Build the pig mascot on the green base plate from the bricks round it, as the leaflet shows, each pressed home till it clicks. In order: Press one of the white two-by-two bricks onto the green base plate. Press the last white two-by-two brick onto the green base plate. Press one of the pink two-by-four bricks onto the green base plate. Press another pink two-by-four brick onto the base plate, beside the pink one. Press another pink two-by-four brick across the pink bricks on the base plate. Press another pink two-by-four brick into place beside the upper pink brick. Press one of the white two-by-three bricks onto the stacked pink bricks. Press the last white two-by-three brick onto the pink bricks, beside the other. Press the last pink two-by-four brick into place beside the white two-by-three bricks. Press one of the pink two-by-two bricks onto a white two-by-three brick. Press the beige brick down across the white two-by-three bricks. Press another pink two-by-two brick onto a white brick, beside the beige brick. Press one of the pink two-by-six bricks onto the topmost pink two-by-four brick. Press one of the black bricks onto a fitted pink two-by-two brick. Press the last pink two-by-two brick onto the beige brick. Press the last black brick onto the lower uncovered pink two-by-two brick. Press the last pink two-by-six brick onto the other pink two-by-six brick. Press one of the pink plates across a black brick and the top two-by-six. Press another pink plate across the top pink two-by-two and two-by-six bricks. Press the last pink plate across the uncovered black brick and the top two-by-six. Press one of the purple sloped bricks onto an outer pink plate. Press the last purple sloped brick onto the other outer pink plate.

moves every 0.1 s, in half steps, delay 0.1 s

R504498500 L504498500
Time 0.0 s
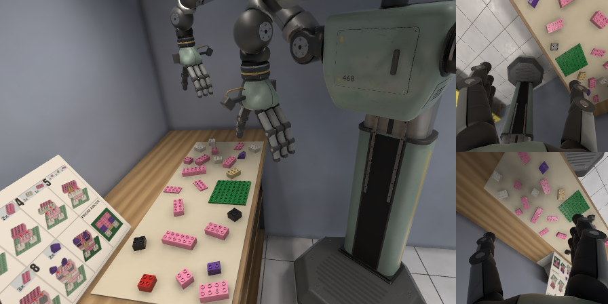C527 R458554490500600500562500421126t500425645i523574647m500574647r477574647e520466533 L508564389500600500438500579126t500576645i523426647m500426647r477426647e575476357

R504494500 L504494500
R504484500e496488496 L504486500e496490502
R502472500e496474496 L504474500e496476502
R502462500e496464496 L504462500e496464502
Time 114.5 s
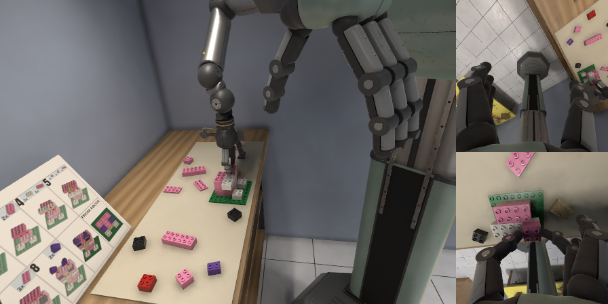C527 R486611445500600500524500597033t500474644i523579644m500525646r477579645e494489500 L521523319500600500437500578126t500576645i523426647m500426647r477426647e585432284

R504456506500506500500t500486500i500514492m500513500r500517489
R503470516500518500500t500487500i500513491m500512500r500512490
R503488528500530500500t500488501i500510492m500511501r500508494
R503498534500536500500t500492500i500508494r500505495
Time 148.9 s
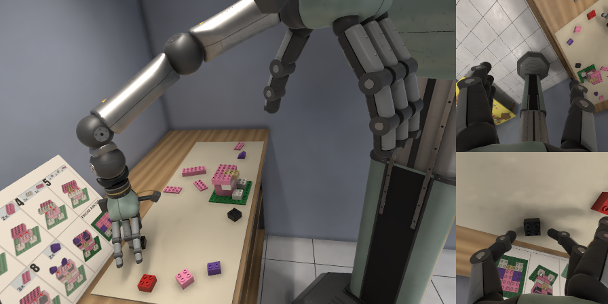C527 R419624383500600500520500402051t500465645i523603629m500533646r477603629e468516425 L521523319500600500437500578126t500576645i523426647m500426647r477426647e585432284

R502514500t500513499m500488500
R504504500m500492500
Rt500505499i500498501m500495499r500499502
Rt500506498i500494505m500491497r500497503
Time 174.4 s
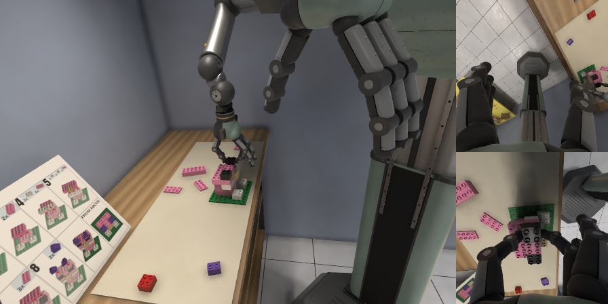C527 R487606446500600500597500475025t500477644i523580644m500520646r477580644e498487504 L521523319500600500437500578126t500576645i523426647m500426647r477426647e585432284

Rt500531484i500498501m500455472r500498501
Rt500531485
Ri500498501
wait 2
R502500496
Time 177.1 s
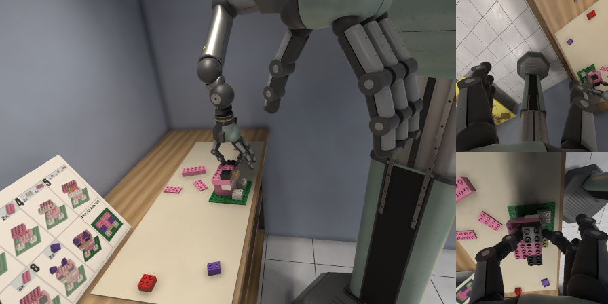C527 R486607445500600500597500475031t500475644i523579645m500524646r477579644e497488502 L521523319500600500437500578126t500576645i523426647m500426647r477426647e585432284

R482466515500494500500t500486501i500516490m500514501r500516490
R463474529500490500500t500487501i500513491m500512501r500513491
R441484546500486500500t500487500i500509493m500511500r500508493
R426494556500482500500t500487500i500506495m500511500r500505496
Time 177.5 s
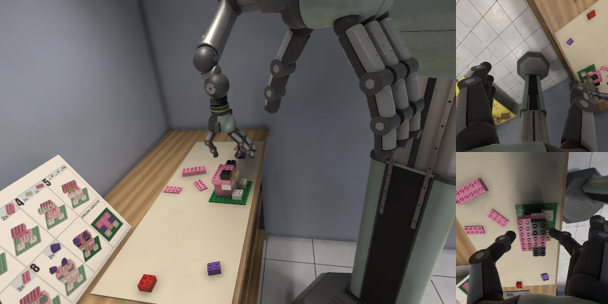C527 R481600448500600500598500479060t500461645i523596635m500538647r477597634e502486506 L521523319500600500437500578126t500576645i523426647m500426647r477426647e585432284

R418504561500480500500t500487500m500512500
R418516563500478500500t500487500i500502498m500512500r500502499
R420526563500478500500t500487500m500512500
R424538558500482502500t500486500m500512500
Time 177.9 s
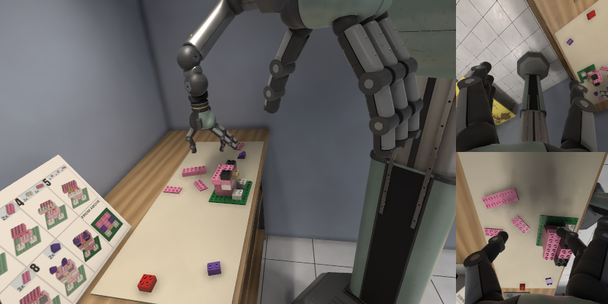C527 R464601462501600500600499494087t500447645i523602630m500552647r477602629e503485507 L521523319500600500437500578126t500576645i523426647m500426647r477426647e585432284

R432548552500484502500t500487500m500512500r500501499
R451554540502486502500t500490500m500510500
R471554525502492502500t500493500
R488542510500496502500
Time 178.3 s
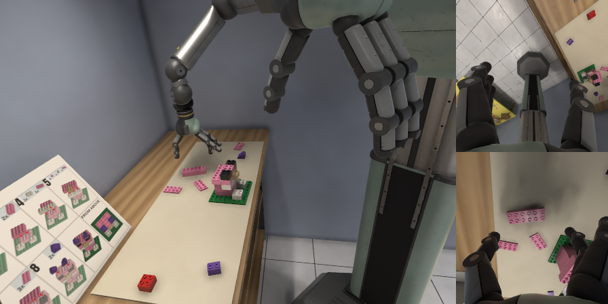C527 R449612473501600500600499507116t500432645i523603629m500566647r477601630e495489501 L521523319500600500437500578126t500576645i523426647m500426647r477426647e585432284

R498526502t500499500
R502510500
hold
hold
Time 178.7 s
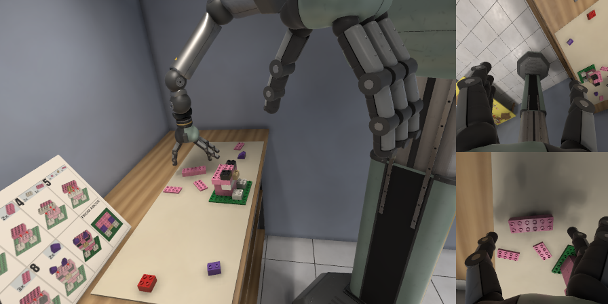C527 R447619474500600500600500509122t500429645i523603629m500569647r477601630e492491498 L521523319500600500437500578126t500576645i523426647m500426647r477426647e585432284

hold
hold
hold
hold
R502514498t500504500m500497500r500501499
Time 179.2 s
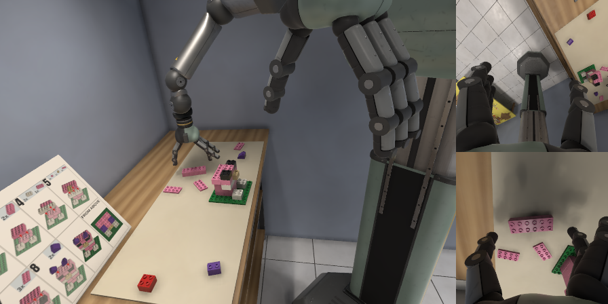C527 R447619474500600500600500509122t500429645i523603629m500569647r477601630e492491498 L521523319500600500437500578126t500576645i523426647m500426647r477426647e585432284

R500530496t500507500m500494500
R500538496t500510500m500491500
R500536496t500510500m500490500
R502528498t500508500m500489500r500502498
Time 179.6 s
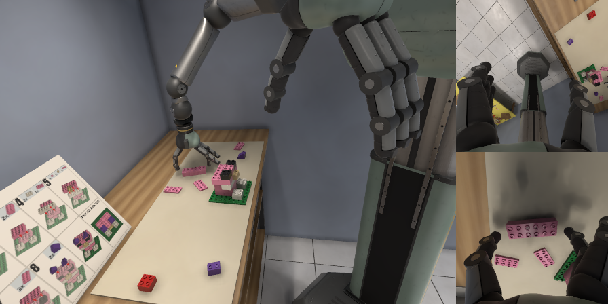C527 R446626474500600500600500509107t500437645i523603629m500562647r477601631e489494495 L521523319500600500437500578126t500576645i523426647m500426647r477426647e585432284

R502516500t500506500m500489500
Rt500505499m500491499
Rt500506499m500501499
R502498500t500497500i500499501m500497500r500502498
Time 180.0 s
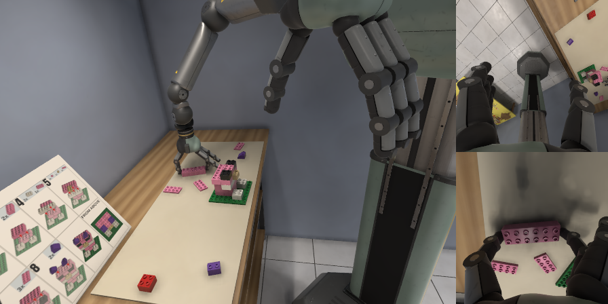C527 R446629474500600500600500509092t500443645i523603629m500553646r477600631e487496493 L521523319500600500437500578126t500576645i523426647m500426647r477426647e585432284

Rt500500501i500495504m500491501r500499500
Rt500503502i500494505m500483501r500496503
Rt500506502i500494505m500487501r500494505
Rt500512501i500494505m500485500r500495504
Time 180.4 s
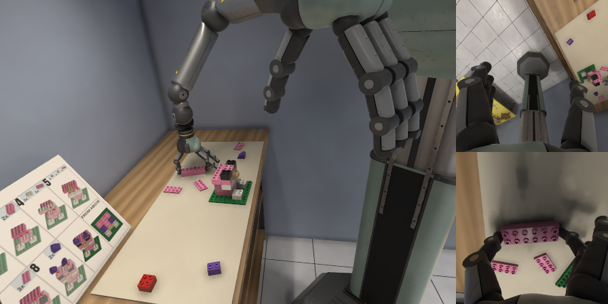C527 R446629474500600500600500509091t500441646i523598633m500550647r477595636e487496493 L521523319500600500437500578126t500576645i523426647m500426647r477426647e585432284

Rt500512500i500494505r500496502
Ri500493505r500497502
Rt500510500i500493504
R504494498i500493504r500495503
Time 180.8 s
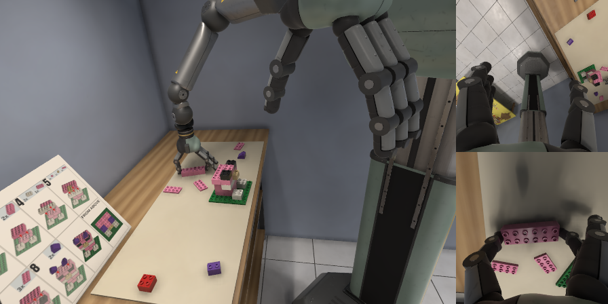C527 R446629474500600500600500509090t500443645i523591638m500551647r477590639e487496493 L521523319500600500437500578126t500576645i523426647m500426647r477426647e585432284

R504480498i500493504r500496503
R504462498500498500500i500493504
R512440492500490500500
R519424483500482500500i500495502r500502499
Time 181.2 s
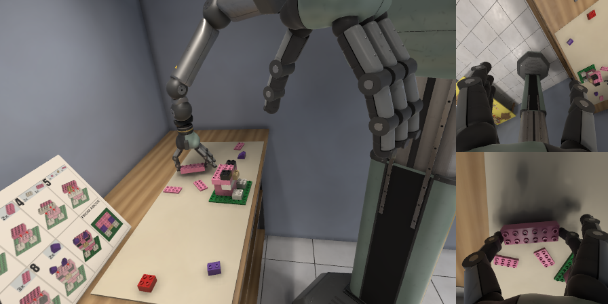C527 R446624473500600500599500510090t500442645i523583643m500551647r477587642e489494495 L521523319500600500437500578126t500576645i523426647m500426647r477426647e585432284

R527426475500472500500
R531438467502466500500
R533450465502464500500i500498501e521494517 Le496500502
R533458463500462498500
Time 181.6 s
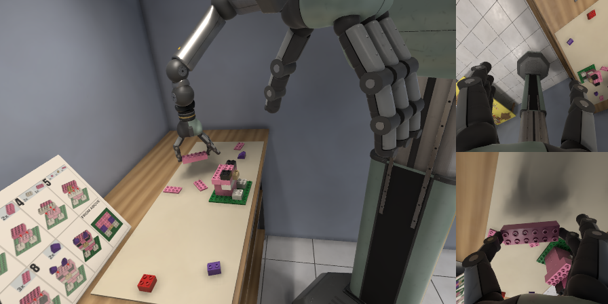C527 R452609467499600500595500532090t500443645i523579644m500551647r477587641e496488502 L521523319500600500437500578126t500576645i523426647m500426647r477426647e585432284

R533468463498462498500
R535474465500464500500
R535476465500464500500
R535480465500462498500
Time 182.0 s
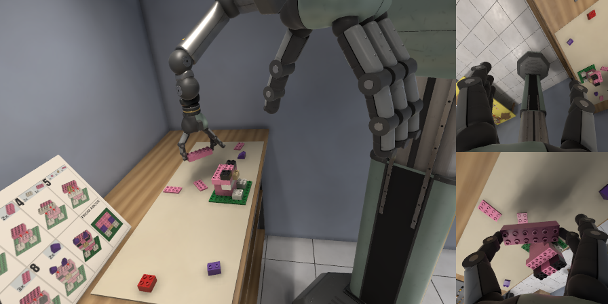C527 R459602459499600500582500558091t500442645i523577645m500551647r477587641e499487504 L521523319500600500437500578126t500576645i523426647m500426647r477426647e585432284

R533484465500462498500
R533486465500464500500
R535488465500464500500
R535490465500464500500
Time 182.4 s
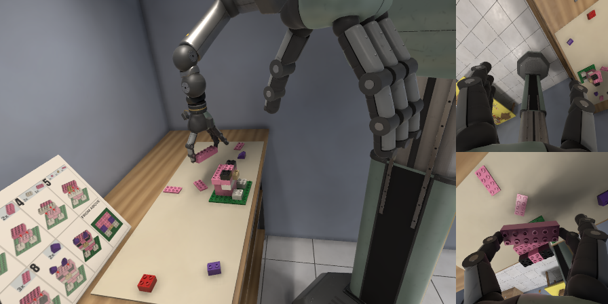C527 R466599452500600500562500578091t500442645i523577645m500551647r477587641e499487504 L521523319500600500437500578126t500576645i523426647m500426647r477426647e585432284

R533494463500462500500
R533498463500462500500
R533504467500466498500
R529510471498470498500
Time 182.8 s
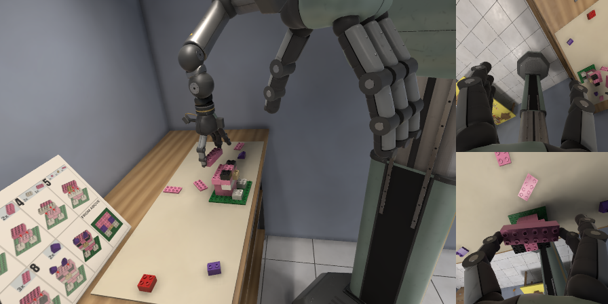C527 R473599444500600500537500593091t500442645i523577645m500551647r477587641e496487502 L521523319500600500437500578126t500576645i523426647m500426647r477426647e585432284

R519522479498480500500
R512530490500490500500
R506528498
R502518500
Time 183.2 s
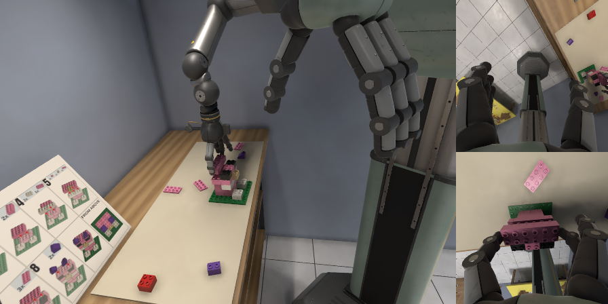C527 R476604440501600500525500597091t500442645i523577645m500551647r477587641e492489499 L521523319500600500437500578126t500576645i523426647m500426647r477426647e585432284

R502508500500500502500
hold
hold
hold
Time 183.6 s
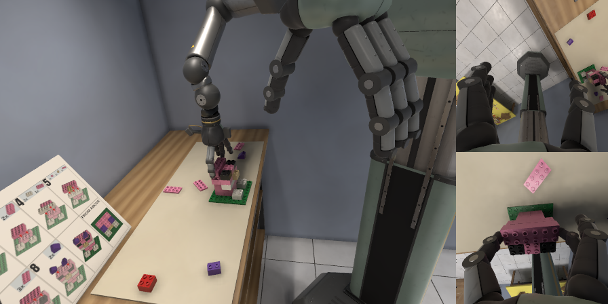C527 R476606440500600500525500597091t500442645i523577645m500551647r477587641e491490498 L521523319500600500437500578126t500576645i523426647m500426647r477426647e585432284

Rt500514501i500502499m500480499r500502498
Rt500526500i500505498m500463494r500504497
Rt500539496i500504498m500446484r500503498
Rt500540496i500501499m500445484r500503498
Ri500498501
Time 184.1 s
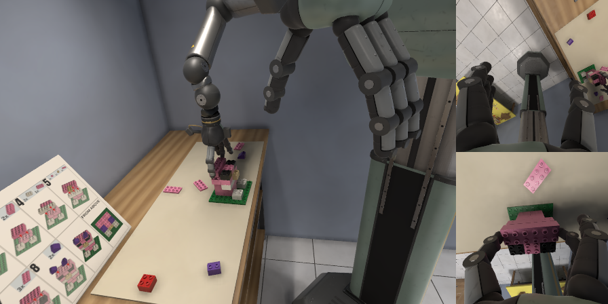C527 R476606440500600500525500597089t500443645i523581644m500550647r477587641e491490498 L521523319500600500437500578126t500576645i523426647m500426647r477426647e585432284

Rr500501499
Ri500498501
hold
hold
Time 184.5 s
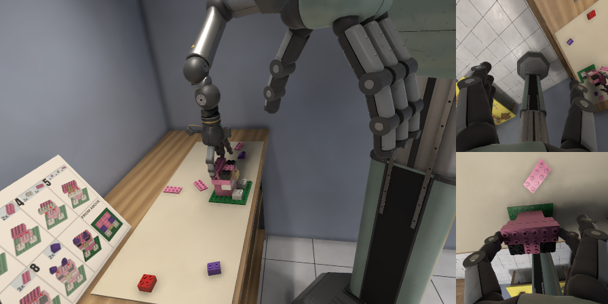C527 R476606440500600500525500597088t500443645i523578645m500549646r477585643e491490498 L521523319500600500437500578126t500576645i523426647m500426647r477426647e585432284

R506500500
R508502498
R508502498500498500500
R506502500
R504504500
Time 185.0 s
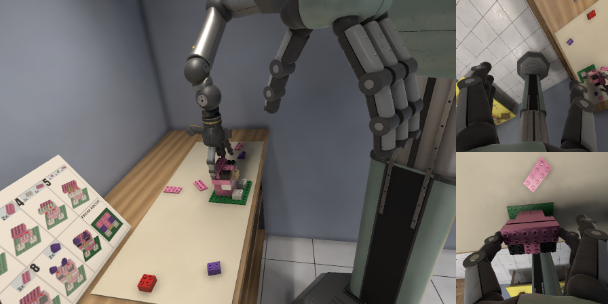C527 R476607440500600500525500597088t500444645i523578645m500550646r477584643e491490498 L521523319500600500437500578126t500576645i523426647m500426647r477426647e585432284

R502506500
R502506500
R504508500
R502510500
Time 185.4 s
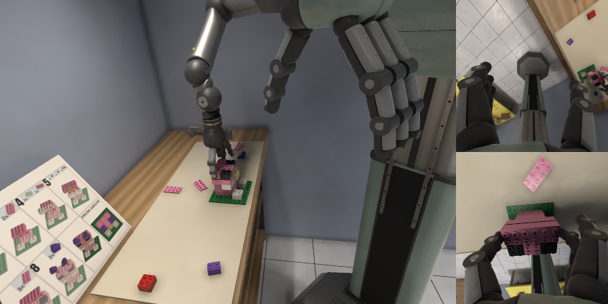C527 R477608440500600500524500597088t500444645i523578645m500550646r477584643e491491498 L521523319500600500437500578126t500576645i523426647m500426647r477426647e585431284

R502512500
hold
hold
R502508500t500529498m500456491r500503498
R504504500t500510501m500484500r500501499
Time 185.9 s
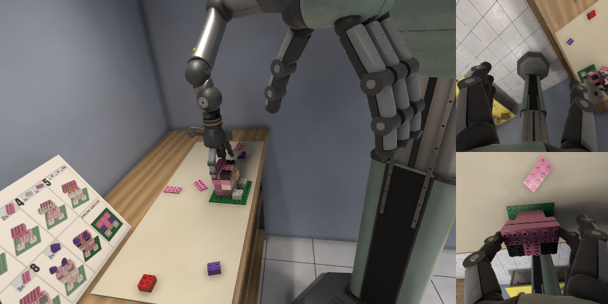C527 R477608440500600500524500597088t500444645i523578645m500550646r477584643e491491497 L521523319500600500437500578126t500576645i523426647m500426647r477426647e585432284

R504502500t500499500m500500501r500501500
R502500502
R504496500t500499500m500500501r500502499
R504494500
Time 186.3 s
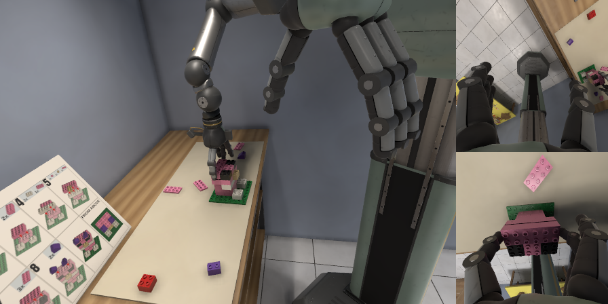C527 R477608440500600500524500597093t500442645i523578645m500553647r477584643e491491498 L521523319500600500437500578126t500576645i523426647m500426647r477426647e585432284

R504488500t500497501i500504498m500503500r500504498
R502482500t500496501m500504500
R502476498502500500500i500504498m500504499
R502474496504500500500t500498500i500510494m500505500r500507495
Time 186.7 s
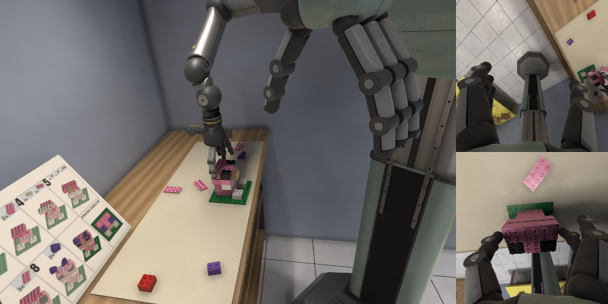C527 R477606440500600500524500597098t500439645i523580644m500554647r477586642e491490498 L521523319500600500437500578126t500576645i523426647m500426647r477426647e585432284

R502482496504500500500i500513492r500512491
Rt500501499i500513492r500510493
Ri500510493r500508494
Rt500502500i500508494r500510491
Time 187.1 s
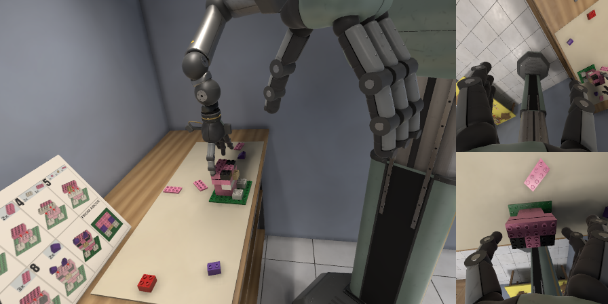C527 R477602439500600502524498597104t500438645i523592637m500559647r477592638e491490498 L521523319500600500437500578126t500576645i523426647m500426647r477426647e585432284

Rt500501500i500507495r500508493
R502498500t500498500i500506496m500499500
Rt500501500m500496500r500506495
Rt500504500m500492500
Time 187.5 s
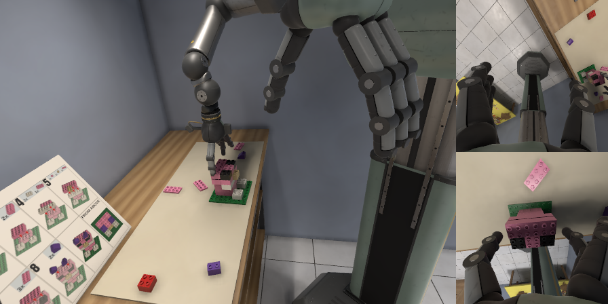C527 R477603439500600502524498597103t500439645i523602630m500560647r477598633e491490498 L521523319500600500437500578126t500576645i523426647m500426647r477426647e585432284

R502500500502500500500t500508500m500490500
Rt500511500m500489500
Rt500510500m500489500
Rm500490500
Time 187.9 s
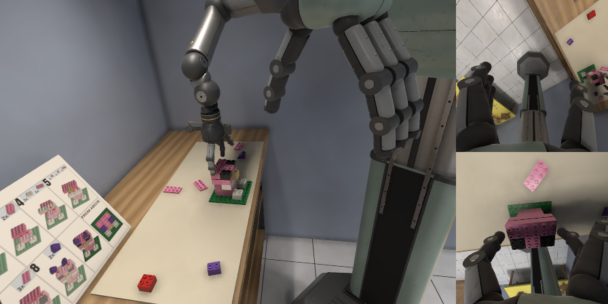C527 R476603439500600503524497597088t500444645i523601631m500550647r477602630e490490497 L521523319500600500437500578126t500576645i523426647m500426647r477426647e585432284

Rt500506500m500496500
Rt500507500m500497500
Rt500508500
Rt500504499i500501499m500486498r500499501
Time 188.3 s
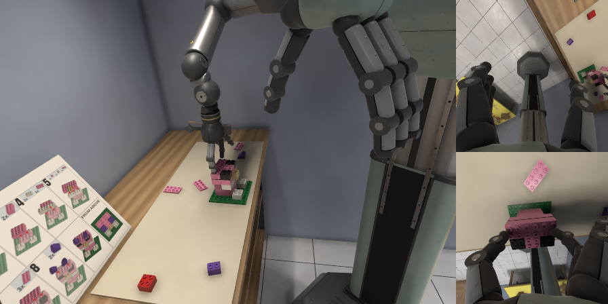C527 R476603440500600503524497597072t500452645i523601631m500542647r477602629e490490497 L521523319500600500437500578126t500576645i523426647m500426647r477426647e585432284

R502500498t500497500i500502498m500499500r500500499
R504502500t500499500
R504506500t500503500i500502498r500501499
R502512500i500503497r500504496
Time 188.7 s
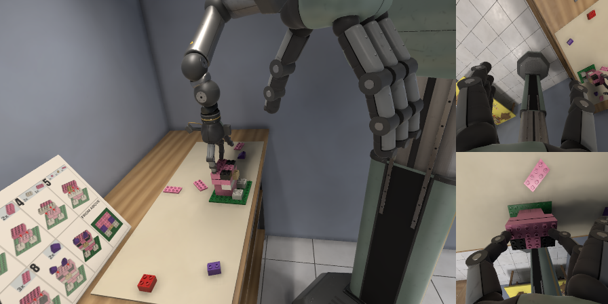C527 R476603439500600503524497597066t500454645i523601631m500537647r477600631e490490497 L521523319500600500437500578126t500576645i523426647m500426647r477426647e585432284

R502518502t500503500i500502498m500496500r500503498
R504524504t500507499i500499501m500487499r500499500
R504528504t500510499i500495504m500481498r500495504
R502532504i500493506r500494505
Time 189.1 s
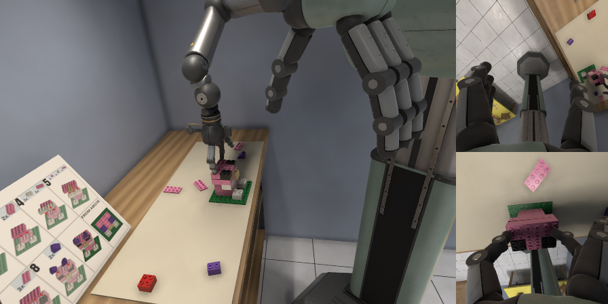C527 R476604439500600504524497597066t500456645i523600632m500540646r477601631e489491496 L521523319500600500437500578126t500576645i523426647m500426647r477426647e585431284

R502532504498502498500t500509500i500493506m500483499r500494505
Rt500508500i500493505m500486501r500494505
Rm500489501r500493505
Rt500500502i500508494m500508503r500508494
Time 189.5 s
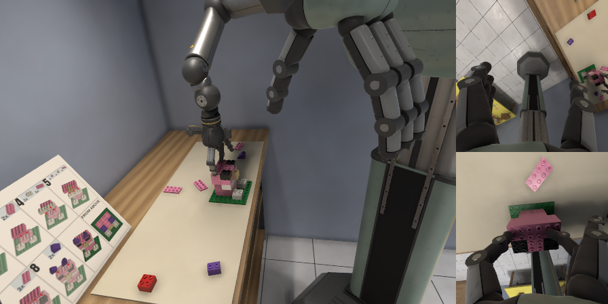C527 R476606438500600502524498597057t500459644i523592638m500533644r477594636e489491496 L521524318500600500437500578126t500576645i523426647m500426647r477426647e585432284

R504522510t500501502i500512491m500509503r500507494
R504516510t500497502m500514503
R504510510t500496502i500505495m500516503r500504497
R504504510i500504496m500517503
